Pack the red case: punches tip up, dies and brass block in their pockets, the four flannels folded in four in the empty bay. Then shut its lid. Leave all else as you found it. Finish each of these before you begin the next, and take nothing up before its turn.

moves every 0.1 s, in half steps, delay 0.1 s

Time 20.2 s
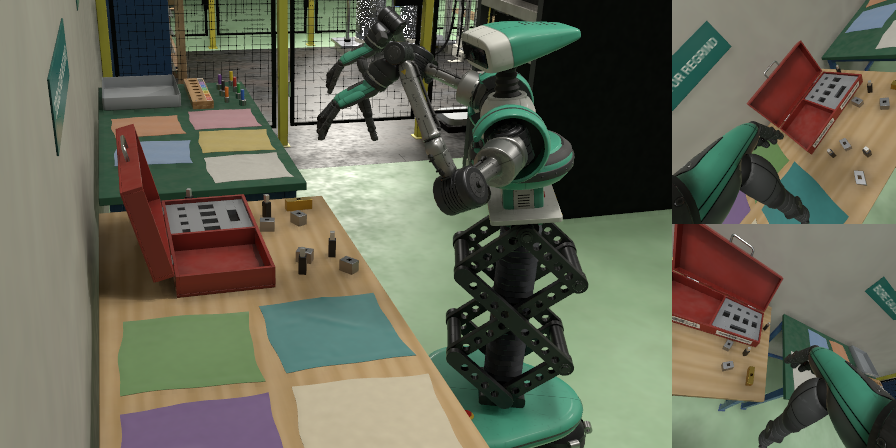C524 R512645796500600500401500511096t515488623i521606624m504606625r487607622l472604602e562639863 L509641683500600500599500489096t515512623i521394624m504394625r487393622l472396602e571662655

hold
B501499501
B505495503
B510489507
B516483510
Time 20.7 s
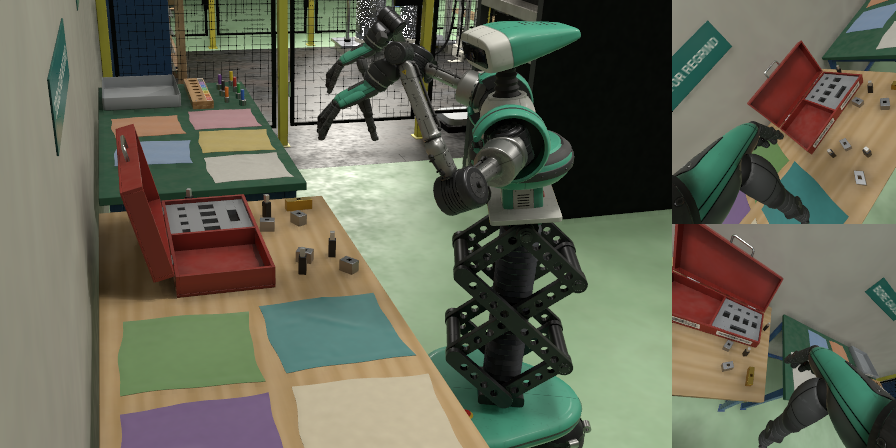C524 R511644796500600500401500511096t515488623i521606624m504606625r487607622l472604602e561639864 L509640683500600500599500490096t515512623i521394624m504394625r487393622l472396602e570662656

B521478514
B526473517
B530469520
B535465522
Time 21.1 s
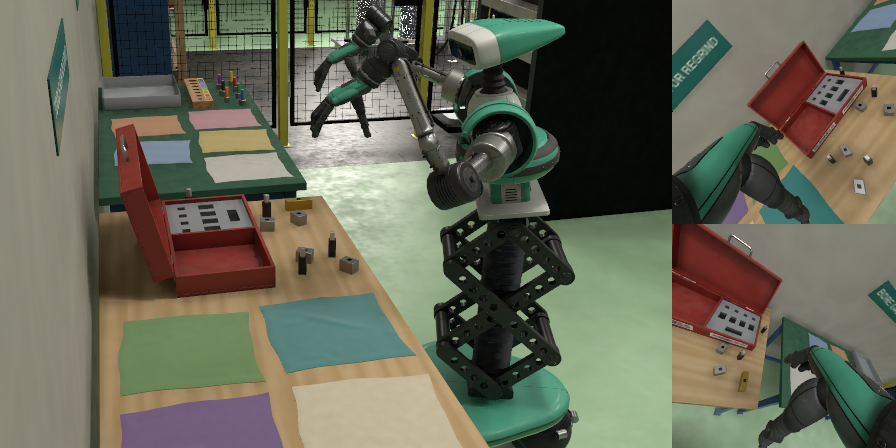C524 R502645802500600500400500507096t515488623i521606624m504606625r487607622l472604602e551639871 L504641689500600500600500494096t515512623i521394624m504394625r487393622l472396602e568662663

B538462524
B540459526
L497500503 B542457527
B544455528
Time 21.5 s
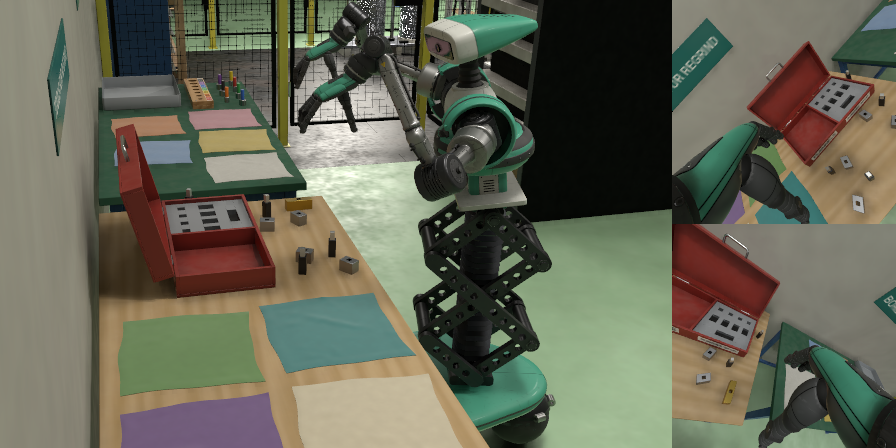C524 R486645810500600500400500500096t515488623i521606624m504606625r487607622l472604602e531639882 L496641698500600500600500501096t515512623i521394624m504394625r487393622l472396602e562662676

B545454528
B545455528
B544456528
B542458527
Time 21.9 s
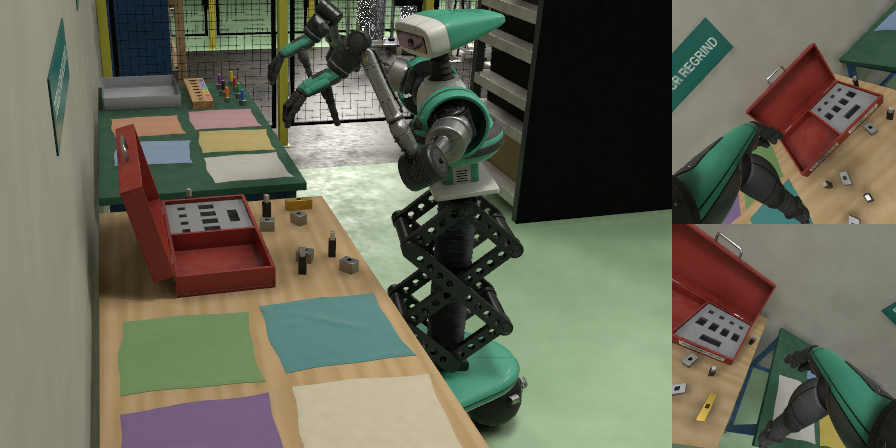C524 R467645819500600500400500492096t515488623i521606624m504606625r487607622l472604602e507639894 L486640708500600500600500509096t515512623i521394624m504394625r487393622l472396602e553662691

B539460526
B536463524
B533466521
B529470518
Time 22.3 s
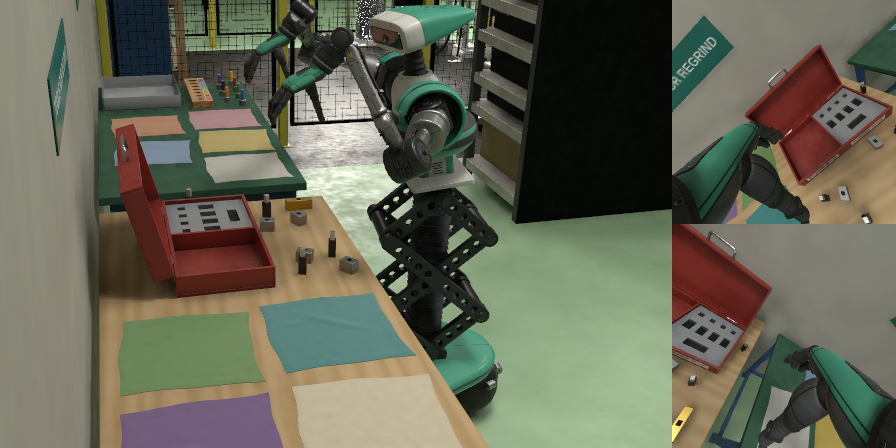C524 R452645824500600500401500486096t515488623i521606624m504606625r487607622l472604602e484639902 L478641714500600500599500515096t515512623i521394624m504394625r487393622l472396602e545662703

R502498498 B524475515
B519480513
B514485509
B508491506
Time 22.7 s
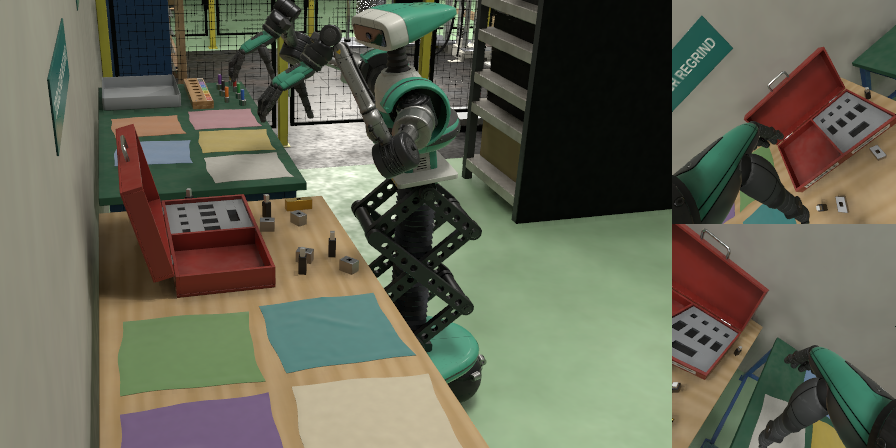C524 R440645828501600500402500481096t515488623i521606624m504606625r487607622l472604602e469639907 L471641720501600500598500520096t515512623i521394624m504394625r487393622l472396602e539662711

hold
hold
hold
hold
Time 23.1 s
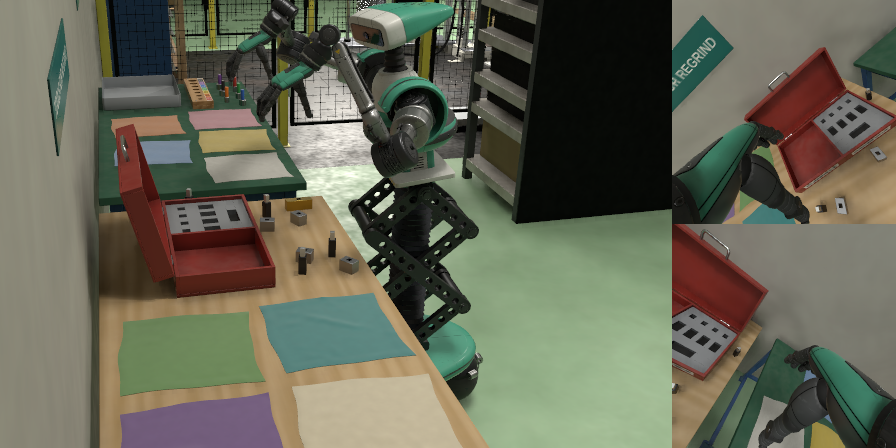C524 R438645828500600500402500480096t515488623i521606624m504606625r487607622l472604602e465639908 L470641720500600500598500520096t515512623i521394624m504394625r487393622l472396602e538662713

hold
hold
hold
hold
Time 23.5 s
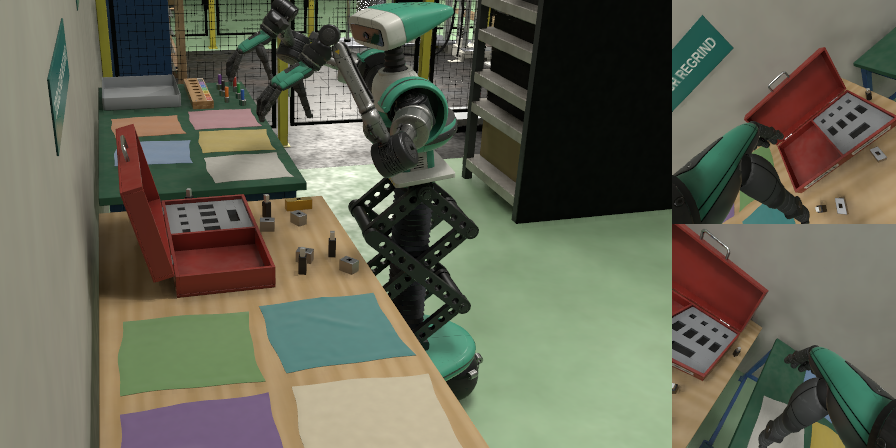C524 R438645828500600500402500480096t515488623i521606624m504606625r487607622l472604602e465639908 L470641720500600500598500520096t515512623i521394624m504394625r487393622l472396602e538662713

hold
Lr500504501
Li501500500m501500500r500524499l501512505
Li502500500m502500500r501558481l504543504
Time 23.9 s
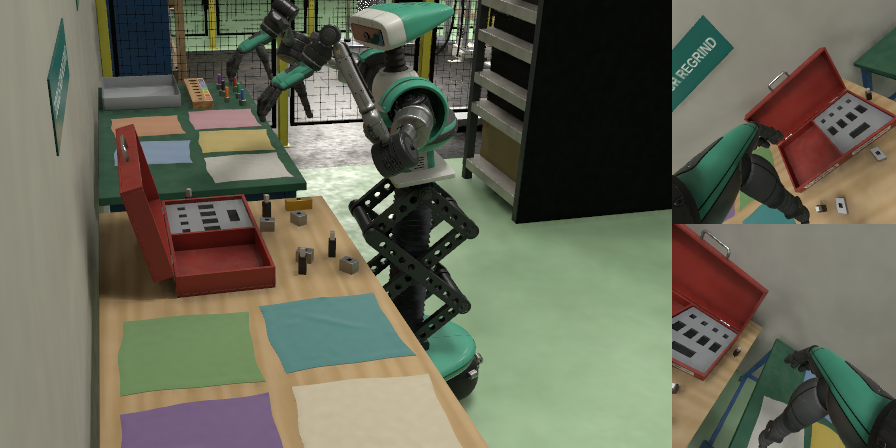C524 R439645828500600500402500480096t515488623i521606624m504606625r487607622l472604602e466639908 L471641720500600500598500520096t515512623i521394624m504394625r487396622l472396602e538662713

Lr502560455l507563481
Li502500500r503539449l506551456
Lr502511464l503523457
Ll500502474
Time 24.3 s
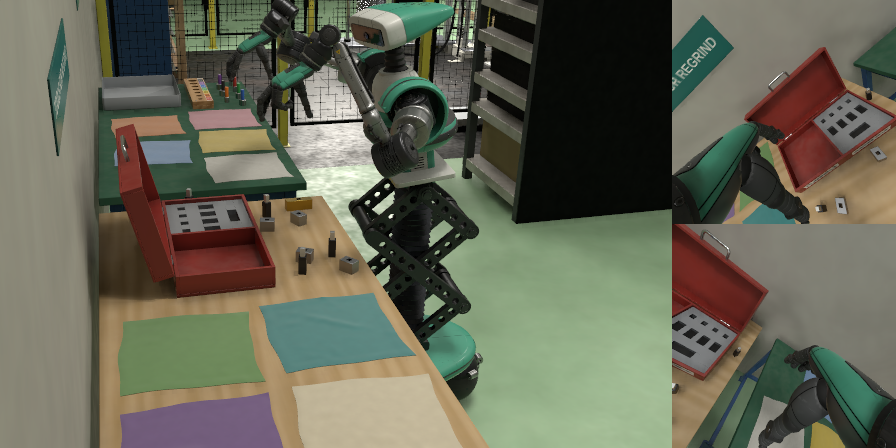C524 R439645828500600500402500480096t515488623i521606624m504606625r487607622l472604602e466639908 L471641720500600500598500520096t515512623i523395624m506394625r490460575l479462576e538662713

Lr500500495l500499494
L500506498t500497501i500507501m500504500l500499496
L504522491500504500500t500491501i500512501m500509500e537504492
L510542484500506500500t500489501i500514501m500512500
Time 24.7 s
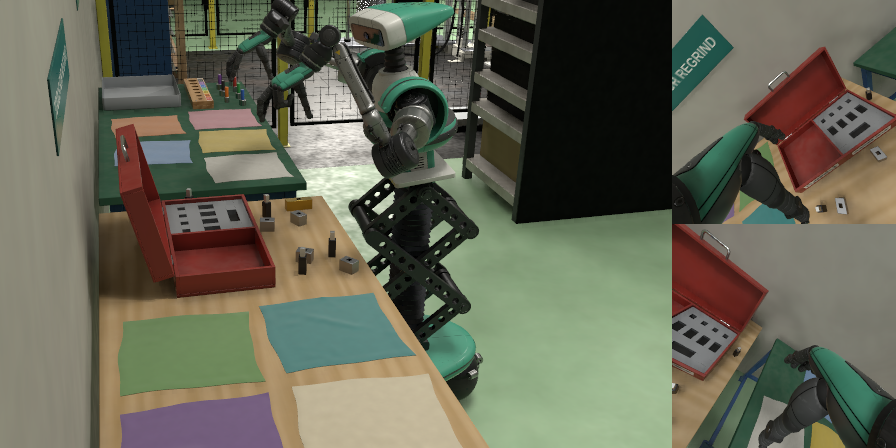C524 R439645828500600500402500480096t515488623i521606624m504606625r487607622l472604602e466639908 L471641720500600500598500520096t515511623i524399625m506396625r490460567l478461561e539663713

L514558476502508500500t500488500i500512500m500512500
L514566476500508500500t500489500i500511500m500512500e558536497
L514574473500510500500t500488500i500511500m500512500e527566508
L515588469500512500500t500486500i500510500m500512500e519586517
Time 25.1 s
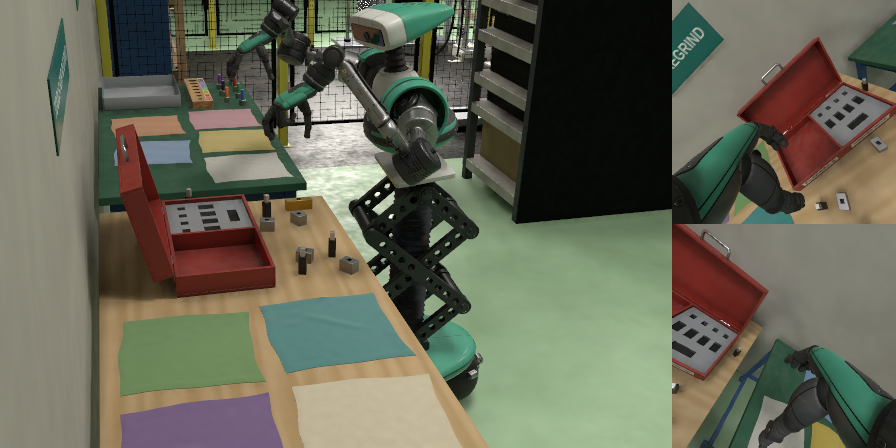C524 R439645828500600500402500480096t515488623i521606624m504606625r487607622l472604602e465639908 L473653715500600500599500515068t515496624i524415626m506411625r490460566l478461559e551666711

L517596463500512500500t500489500i500505500m500510500e526588522
L519598461500512500500t500496500i500504500m500505500e524586528
L521596462500512498500t500497500m501503500
L519596461498512498500t500498500i500503500r500500499l501500500
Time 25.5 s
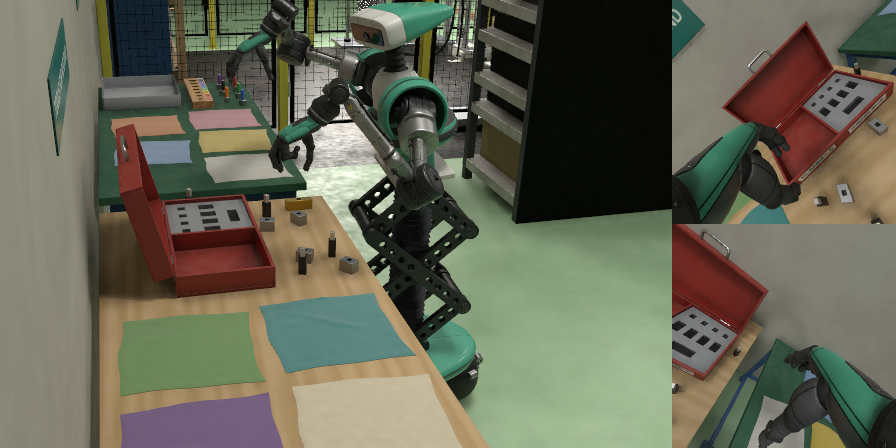C524 R439645828500600500402500480096t515488623i521606624m504606625r487607622l472604602e466639908 L476672708499600501600501506047t515485624i524423626m506422625r490460566l478461559e556684715

L517598463498512498500t500488499i499507499m500506499r500500497l501500498
L517598463498512500500t500499500i500501500m500501500r500499500l501500500
L518596465500512500500i500498500r500500501
L515596471500512500500
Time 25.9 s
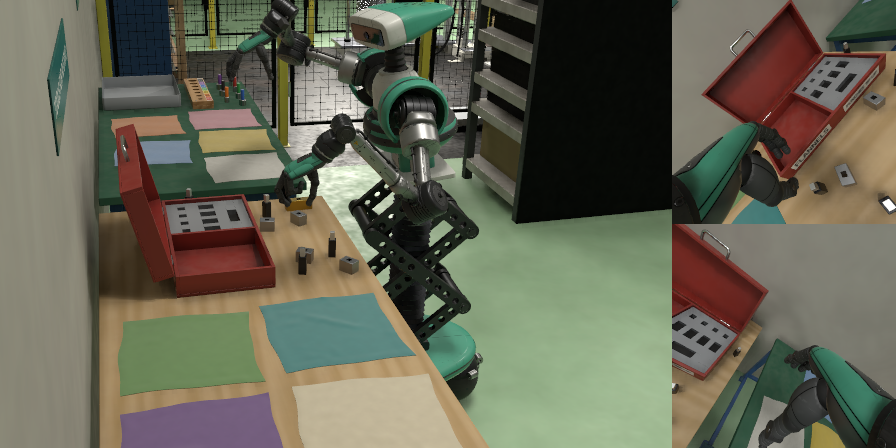C524 R439645828500600500402500480096t515488623i521606624m504606625r487607622l472604602e466639908 L480692700500600500600500497038t515479624i523427625m506426625r490460565l479461559e560698723

L511592478500508500500
L507582487498504500500
L503566497
L500548500
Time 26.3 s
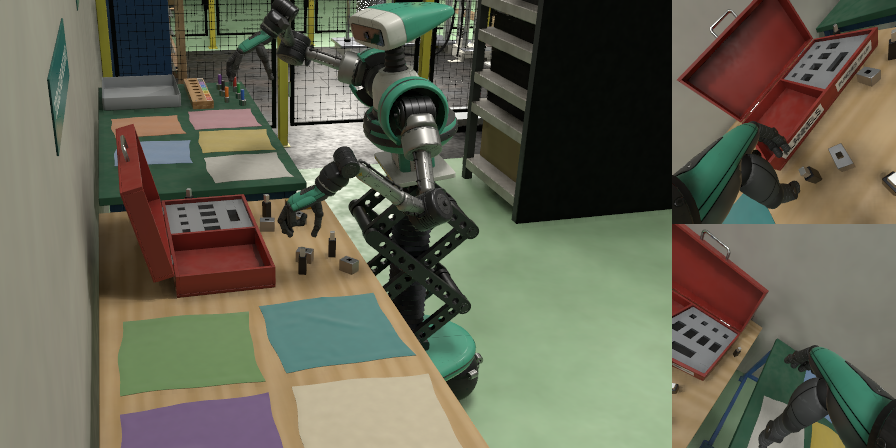C524 R439645828500600500402500480096t515488623i521606624m504606625r487607622l472604602e466639908 L482709696500600501600500492044t515482624i524424625m506424625r490460566l479461559e564706729

L500530502
hold
L500502500
hold
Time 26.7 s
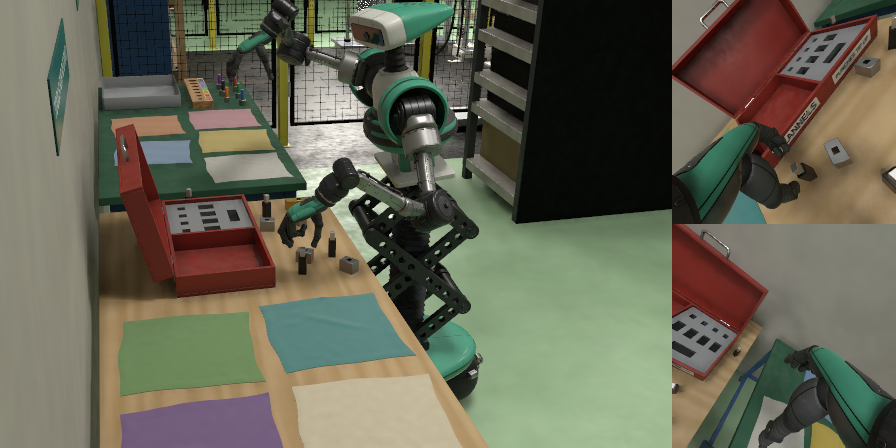C524 R439645828500600500402500480096t515488623i521606624m504606625r487607622l472604602e466639908 L482716696500600500600500492044t515482624i524424625m506424625r490460566l479461559e566708732

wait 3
L502508502
L501518504
L501530504500498500500
L499538504
L500538502
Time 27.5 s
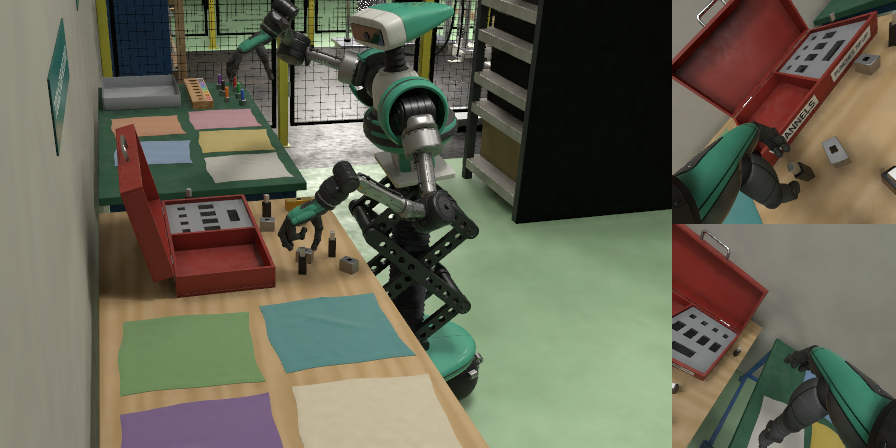C524 R439645828500600500402500480096t515488623i521606624m504606625r487607622l472604602e466639908 L482718697500600500600500492044t515482624i524424625m506424625r490460566l479461559e567710734

L500532502
L502524500
L502516500
L500508500
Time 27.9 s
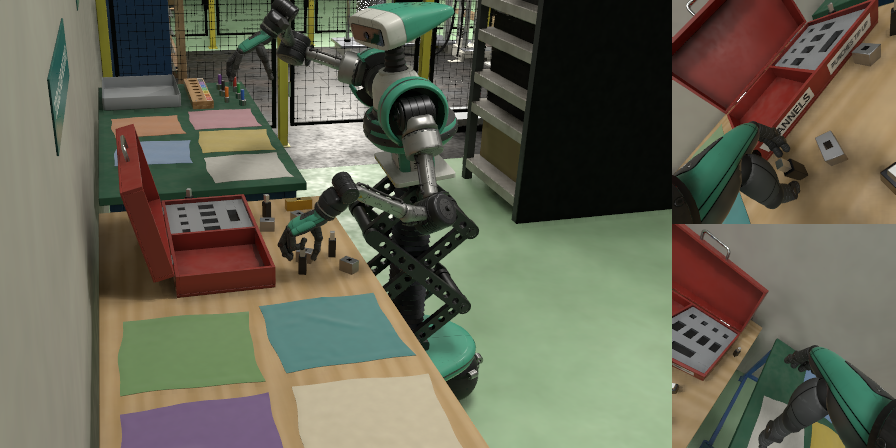C524 R439645828500600500402500480096t515488623i521606624m504606625r487607622l472604602e466639908 L482725697500600500600500493044t515482624i524424625m506424625r490460566l479461559e568712736

hold
hold
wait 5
Lt500495500i500505500m500505500
hold
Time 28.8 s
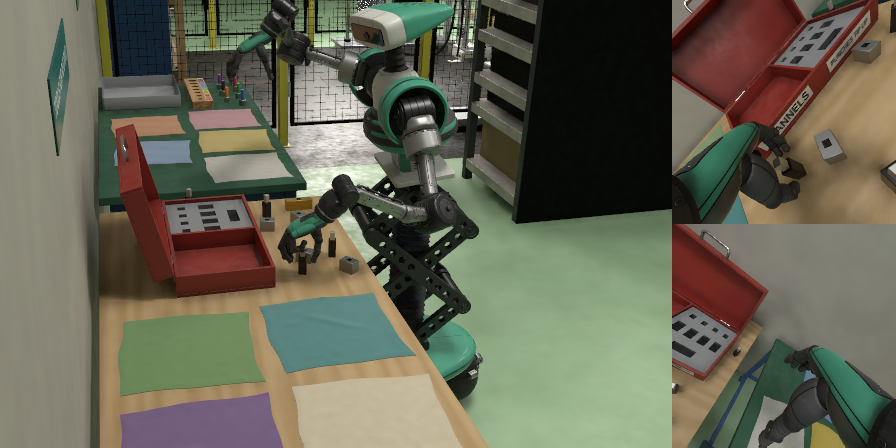C524 R439645828500600500402500480096t515488623i521606624m504606625r487607622l472604602e466639908 L482727697500600500600500493044t515482624i524424625m506424625r490460566l479461559e568712737

Lt500495500i500505500m500505500
Lt500496500i500505500m500505500
Lt500496500i500505500m500505500
Lt500496500i500505500m500505500
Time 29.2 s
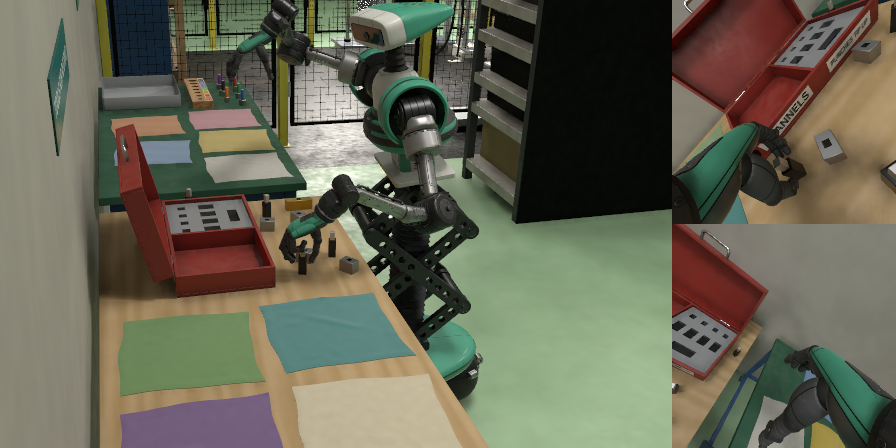C524 R439645828500600500402500480096t515488623i521606624m504606625r487607622l472604602e466639908 L482727697500600500600500493032t515477624i524430625m506430625r490460566l479461559e568712737

Lt500496500i500505500m500505500
Lt500496500i500505500m500505500
Lt500496500i500506500m500505500
Lt500495500i500506500m500505500
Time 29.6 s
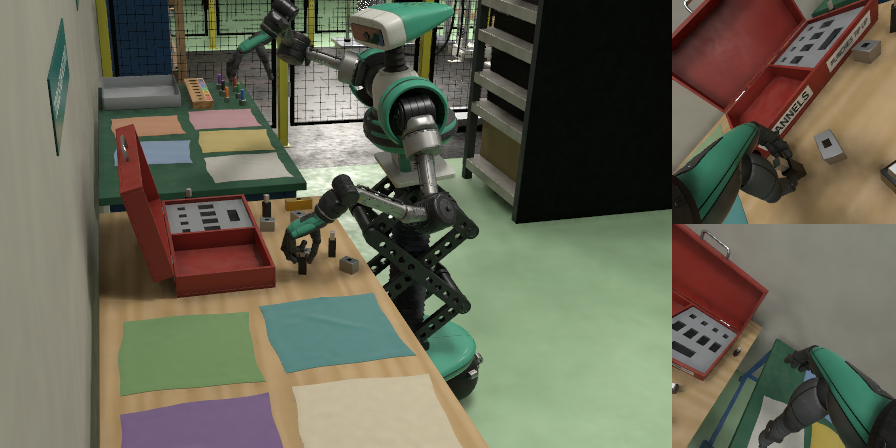C524 R439645828500600500402500480096t515488623i521606624m504606625r487607622l472604602e466639908 L482727697500600500600500493021t515473624i524436626m506436625r490460566l479461559e568712737

Lt499500500i500506500m500505500
Lt500495499i499503499m500502499r500500499
Lt501486496i499505498m499505497r500500497l500500498
Lt502477492i498508496m499508495
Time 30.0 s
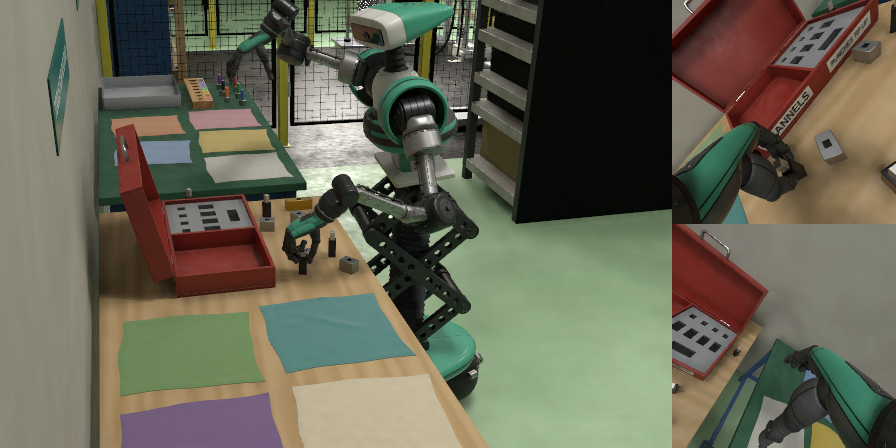C524 R439645828500600500402500480096t515488623i521606624m504606625r487607622l472604602e466639908 L482727697500600500600500493018t515472625i524440626m507440626r490460566l479461559e568712736

Lt502478492r500500497l500500497
Lt502478493i498511496m500511496r500500497
Li498512496r500500497l501499498
Lr500500497l501499498
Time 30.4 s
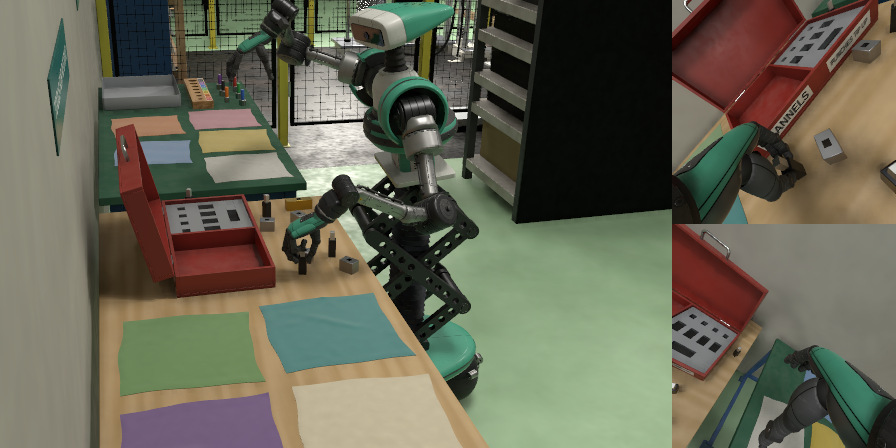C524 R439645828500600500402500480096t515488623i521606624m504606625r487607622l472604602e466639908 L482727697500600500600500493015t515469624i523439625m506439625r490460563l479460556e568712737

Lr500500497l500499498
L500494502
L500478502i499511496m499510495r500499497l500500498
L500454500
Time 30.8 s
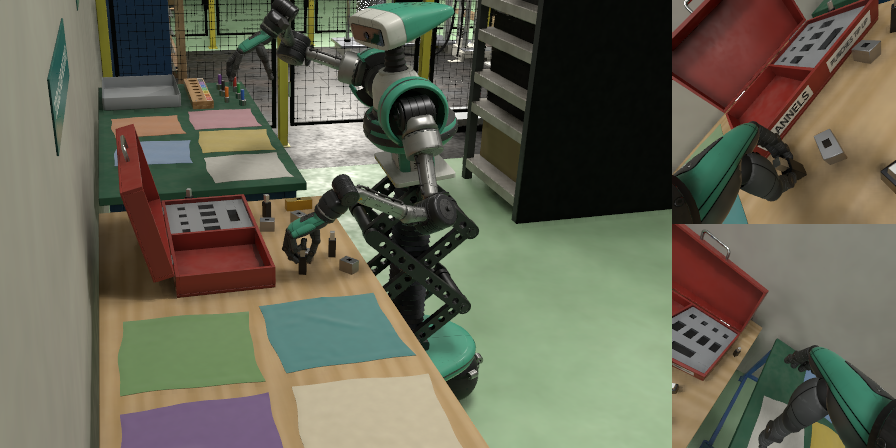C524 R439645828500600500402500480096t515488623i521606624m504606625r487607622l472604602e466639908 L482727697500600500600500493015t515470624i523440625m507440625r490460560l479459554e568712737

L500424502502500500500l500499498
L492404508
L468416525500496500500r499499499
L442442546500494500500
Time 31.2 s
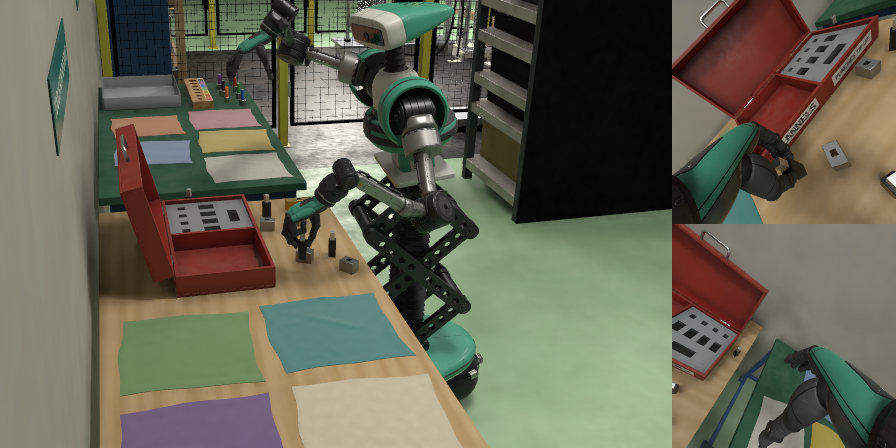C524 R439645828500600500402500480096t515488623i521606624m504606625r487607622l472604602e466639908 L482716698500600500600500493015t515470624i524440625m507440625r490459557l478459552e566708732

L425472561500492500500
L419488568500492500500r500498499l500500499
L417498569500490500500
L417498569502490502500e443498499
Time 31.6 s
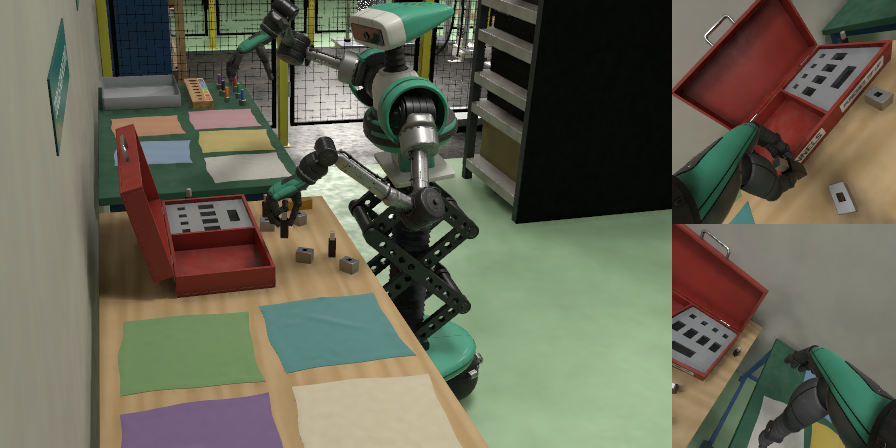C524 R439645828500600500402500480096t515488623i521606624m504606625r487607622l472604602e466639908 L468706709501600500600499498015t515470624i524440625m507440625r490458556l478458552e558704727

L417498569502490502500e435500506
L417498569502492502500
L414498571500492502500
L414500571500490502500
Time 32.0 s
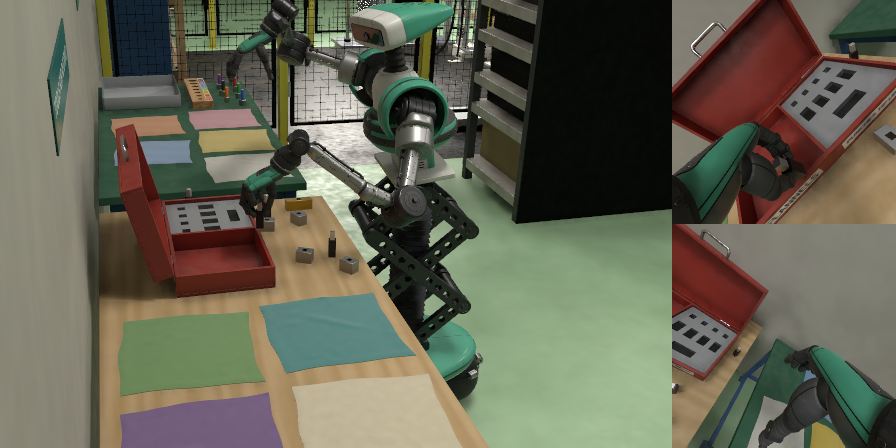C524 R439645828500600500402500480096t515488623i521606624m504606625r487607622l472604602e466639908 L451706722500600501600500505015t515470624i524440625m507440625r490457556l478458551e545703727

L414498571500490502500
L417498569500492502500
L417498569502492502500
L414500571502490502500
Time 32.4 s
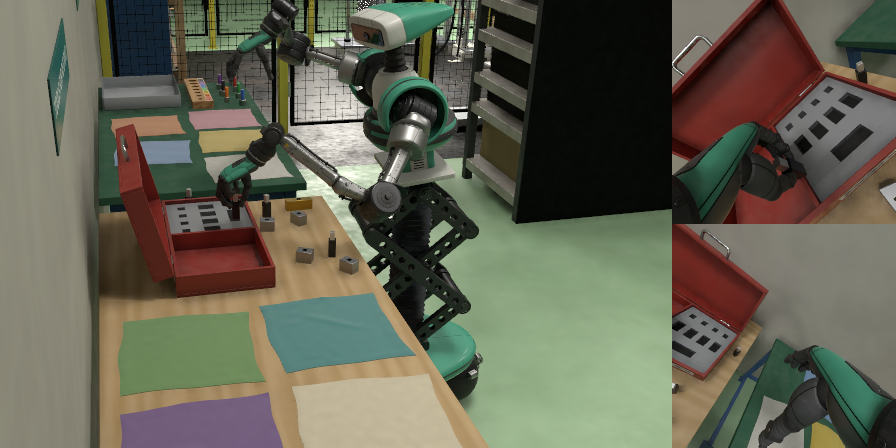C524 R439645828500600500402500480096t515488623i521606624m504606625r487607622l472604602e466639908 L434706736500600500599500511015t515470624i524440625m507440625r490457556l478458551e529702732

L414498571500490502500
L414498571500490500500
L416498571500492500500
L416498571500492502500
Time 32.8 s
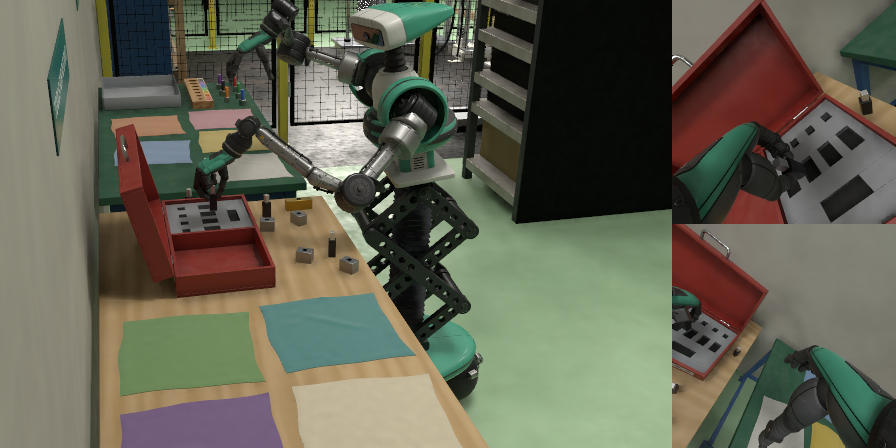C524 R439645828500600500402500480096t515488623i521606624m504606625r487607622l472604602e466639908 L416706749500600501598499518015t515470624i524440625m507440625r490457556l478458551e513699742

L416498571500490502500
L417502569500490502500
L429514560500492502500
L449526544
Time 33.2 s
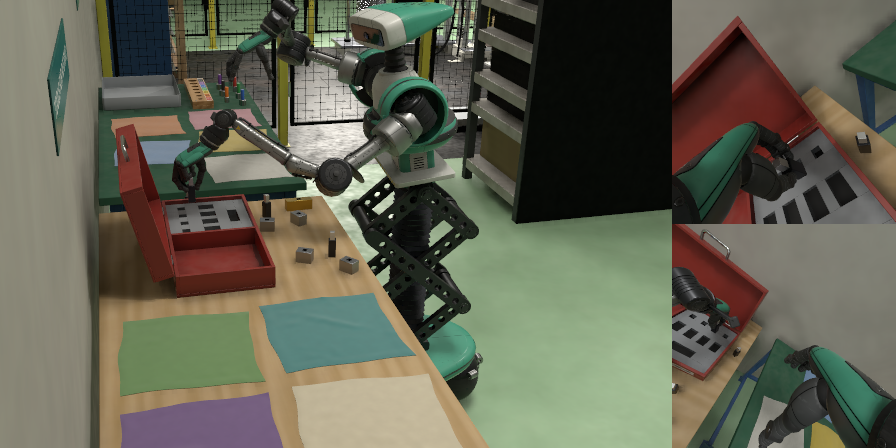C524 R439645828500600500402500480096t515488623i521606624m504606625r487607622l472604602e466639908 L399706763501600501597499524015t515470624i524440625m507440625r490457556l478458551e499692754

L474532525500498502500t503478492
L491532510
L500522502
hold
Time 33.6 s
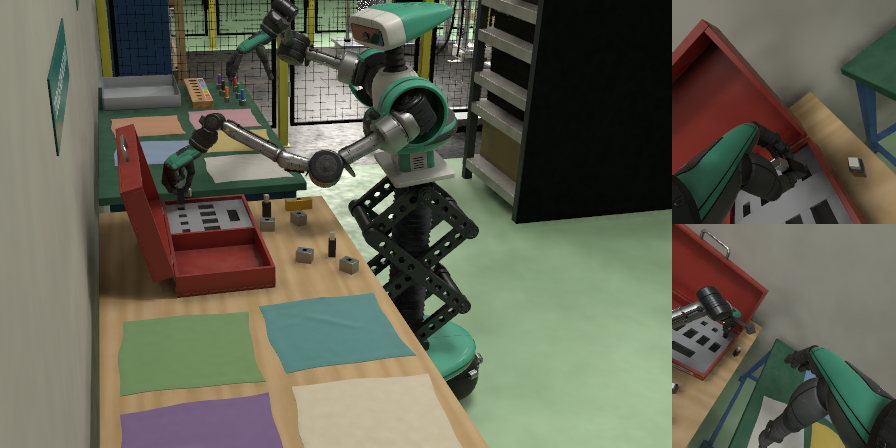C524 R438645828500600500402500480096t515488623i521606624m504606625r487607622l472604602e466639908 L392711769500600500596500527015t516470624i524440625m507440625r490457556l478458551e496691760

hold
hold
L500500500
L500504500
L500508502
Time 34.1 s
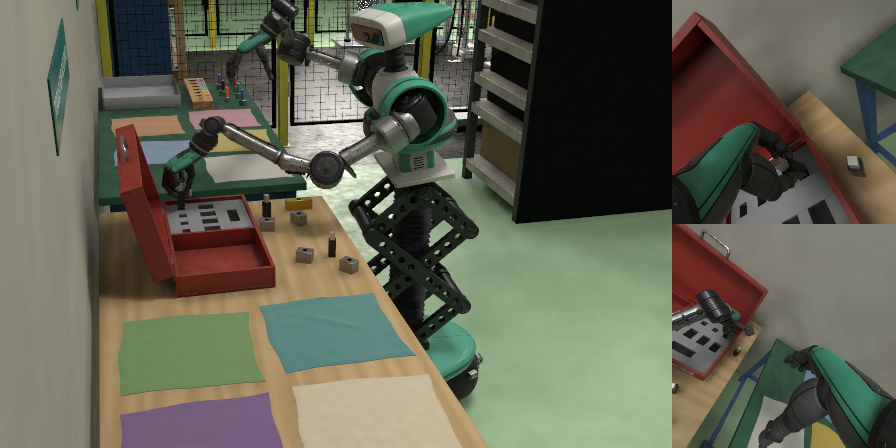C524 R439645828500600500402500480096t515488623i521606624m504606625r487607622l472604602e466639908 L392714769500600500596500527015t516470624i524440625m507440625r490457556l478458551e496691760

L500510502
L500510502
L500510500
L502508500
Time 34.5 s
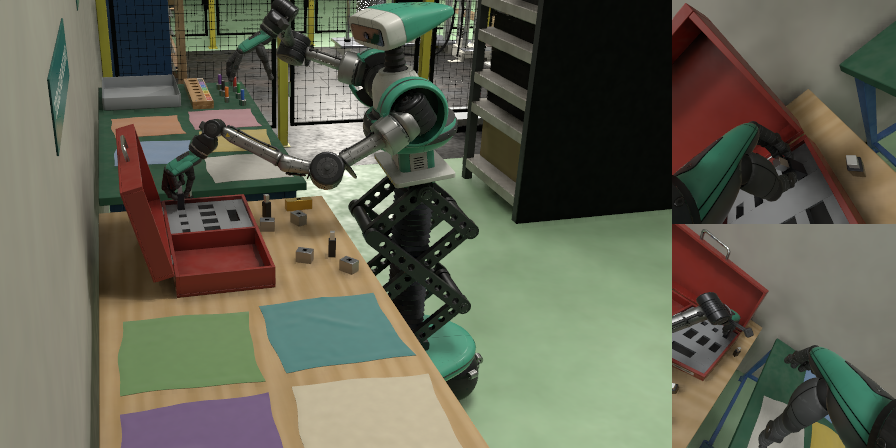C524 R439645828500600500402500480096t515488623i521606624m504606625r487607622l472604602e466639908 L392716769500600500596500527015t516470624i524440625m507440625r490457556l478458551e496692761

L502508500
L500508500
L500510500
L500510500
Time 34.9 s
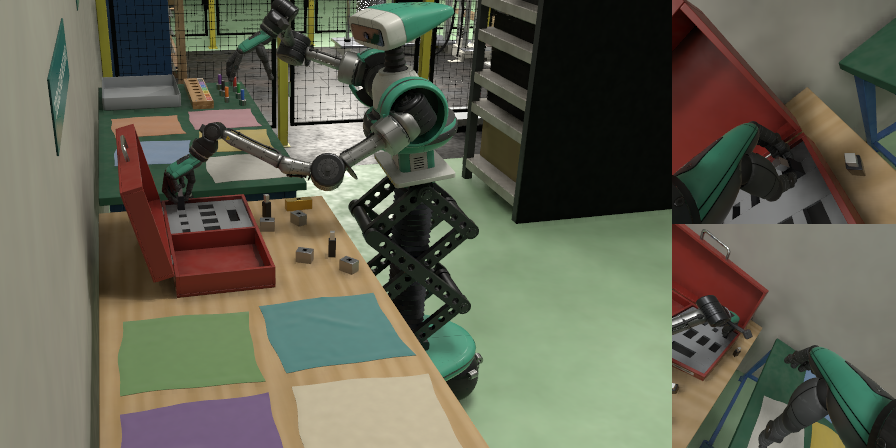C524 R439645828500600500402500480096t515488623i521606624m504606625r487607622l472604602e466639908 L392718769500600500596500526015t516470624i524440625m507440625r490457556l478458551e497693761

L502510500
L502510500
L502510500
L500510500
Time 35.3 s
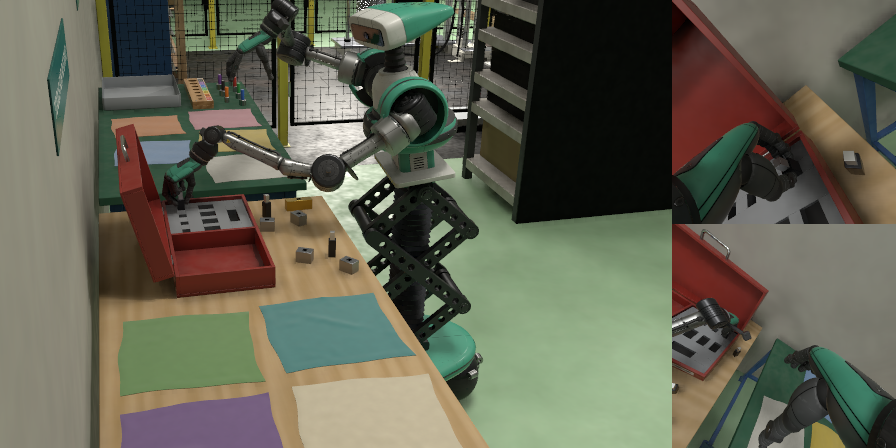C524 R439645828500600500402500480096t515488623i521606624m504606625r487607622l472604602e466639908 L392721769500600500596500526015t516470624i524440625m507440625r490457556l478458551e497694761

L500510500
L500508500
L500498500
hold
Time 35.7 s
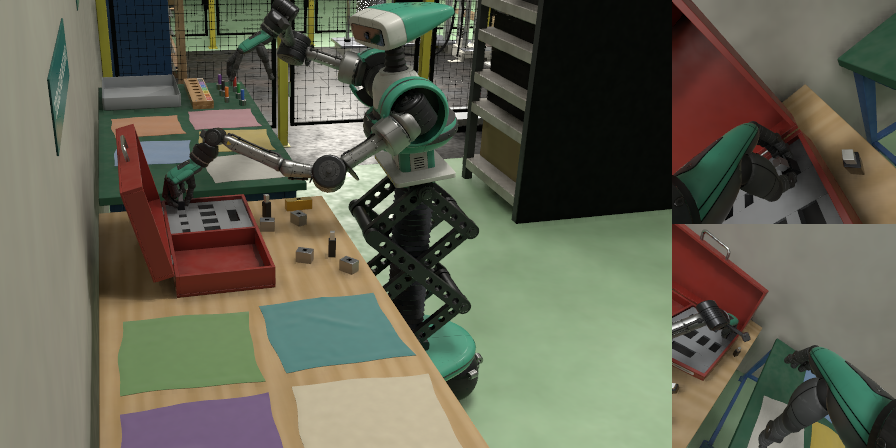C524 R439645828500600500402500480096t515488623i521606624m504606625r487607622l472604602e466639908 L392722769499600500596501526015t516470624i524440625m507440625r490457556l478458551e497694761

hold
hold
hold
hold
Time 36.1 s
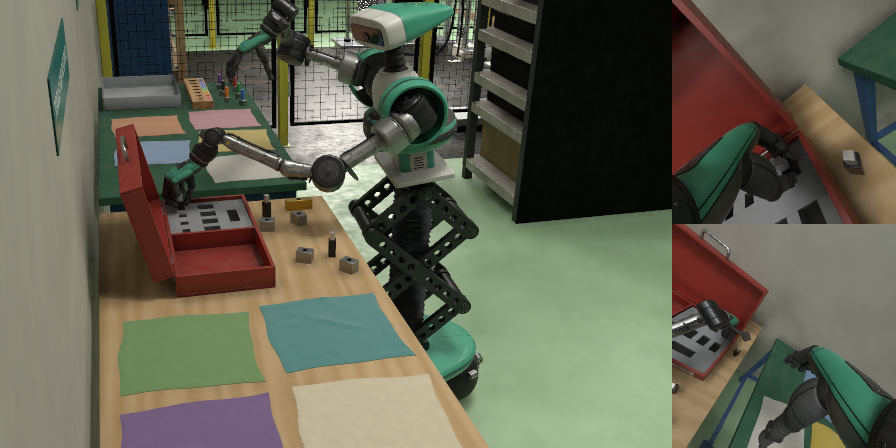C524 R438645828500600500402500480096t515488623i521606624m504606625r487607622l472604602e466639908 L392722769500600500596500526015t516470624i524440625m507440625r490457556l478458551e497694761

Lt501487496i499507498m499506498
Lt500498500i500501500m500501500
Lt500501500i500499500m500499500
Lt500501500i500498500m500498500
Lt500501500i500498500
Lt500502500i500497500m500498500
Lt500507500i500492500m500492500r500502502l500501502
Lt500511500i500488500m500487500r500501504l500501503
